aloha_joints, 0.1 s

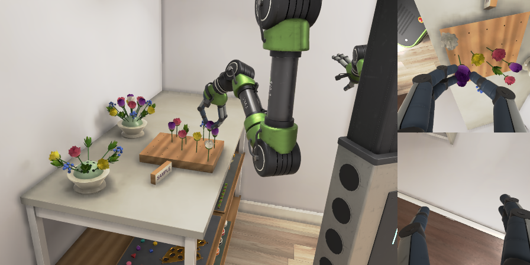R joints 17 -6 138 -13 -92 -19, 537 -381 1162, 94 -25 -22, 29 31 90, 126, tips 0 -75 146, 12 74 147, -12 74 147. L joints -5 -13 135 -31 -80 -138, 446 255 1021, 22 4 -97, 72 66 19, 20, tips 0 19 145, 12 -19 146, -12 -17 146. Torso joints 708. Base. Camera -648 676 1471, 87 -30 -39, -31 -95 3
[-0.080, -0.222, 2.352, -0.539, -1.394, -2.400, 0.16, 0.000, 0.019, 0.145, 0.012, -0.019, 0.146, -0.012, -0.017, 0.146, 0.299, -0.105, 2.412, -0.219, -1.609, -0.339, 1.00, 0.000, -0.075, 0.146, 0.012, 0.074, 0.147, -0.012, 0.074, 0.147, 0.708, 0.000, 0.000, 0.000]

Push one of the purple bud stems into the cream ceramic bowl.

[0.056, -0.243, 2.432, -0.505, -1.388, -2.444, 0.04, 0.000, 0.013, 0.143, 0.012, -0.013, 0.145, -0.012, -0.013, 0.145, 0.299, -0.105, 2.413, -0.219, -1.610, -0.339, 1.00, 0.000, -0.075, 0.146, 0.012, 0.074, 0.147, -0.012, 0.074, 0.147, 0.708, 0.000, 0.000, 0.000]
